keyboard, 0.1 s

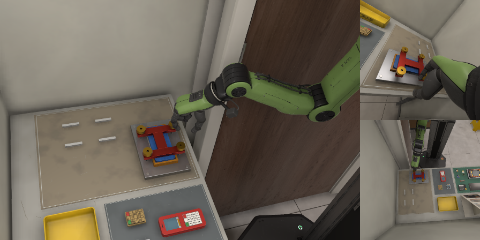R 106 825 706, -1 100 0, -99 -1 10, 19, tips 15 22 124, 16 68 125, 6 44 74, -10 40 66. Base. Camera 1706, 8 74 66, 99 -11 0

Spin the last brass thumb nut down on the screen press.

> a4 z2 index 0 1 0
